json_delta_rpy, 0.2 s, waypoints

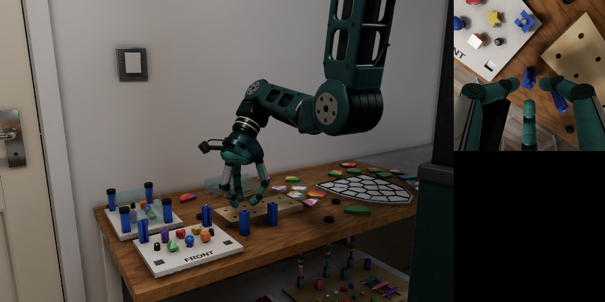R 360 10 91, 0 0 -100, 9 -100 0, 32, tips 0 -24 152, 21 12 152, -21 12 152. Base. Camera -234 516 381, 77 -60 -22, -62 -78 -3

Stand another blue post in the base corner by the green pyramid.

{"arm": {"position": {"x": -2.8, "y": -3.3, "z": -2.8}, "rotation": {"roll": -0.2, "pitch": 0.3, "yaw": -1.0}, "thumb": {"thumb_x": 0.0, "thumb_y": 0.6, "thumb_z": 0.0}, "index": {"index_x": -0.5, "index_y": -0.2, "index_z": 0.0}, "middle": {"middle_x": -0.6, "middle_y": 0.1, "middle_z": 0.0}}}
